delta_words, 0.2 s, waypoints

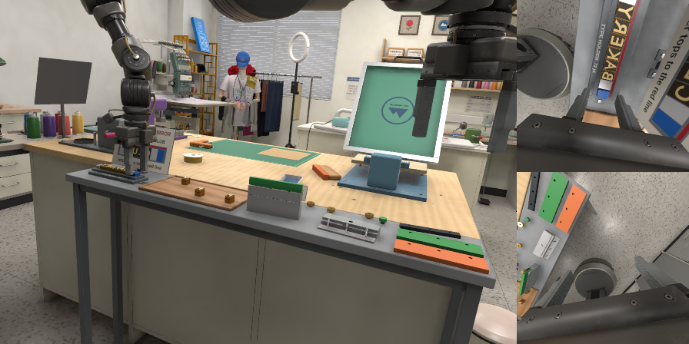R 272 48 486, 0 100 0, 37 0 -93, 110. L -324 256 979, 0 100 0, 42 0 91, 46. Base. Camera 295, 2 24 97, 100 -8 0

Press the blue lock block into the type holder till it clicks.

R right 0 L up 29 open 40 B500500500
